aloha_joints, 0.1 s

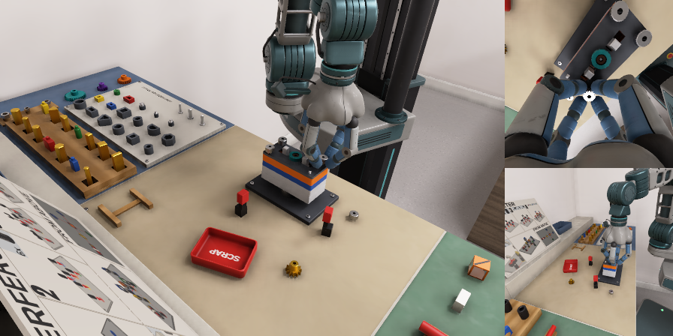R joints -15 -56 4 106 0 70 -124, 328 362 113, 0 0 -100, -97 -26 0, 16, tips 0 -18 158, 18 0 158, 0 18 158, -18 0 158. Torso joints 518. Base. Camera 740 841 537, -38 -71 -60, -89 45 3
[-0.267, -0.974, 0.073, 1.846, -0.005, 1.226, -2.161, 0.10, 0.000, -0.018, 0.158, 0.018, 0.000, 0.158, 0.000, 0.018, 0.158, -0.018, 0.000, 0.158, 0.518, 0.000, 0.000, 0.000]

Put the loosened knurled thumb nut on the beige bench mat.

[-0.266, -0.974, 0.074, 1.847, -0.004, 1.224, -2.163, 0.00, 0.000, -0.014, 0.158, 0.015, 0.000, 0.158, 0.000, 0.015, 0.157, -0.015, 0.000, 0.157, 0.518, 0.000, 0.000, 0.000]
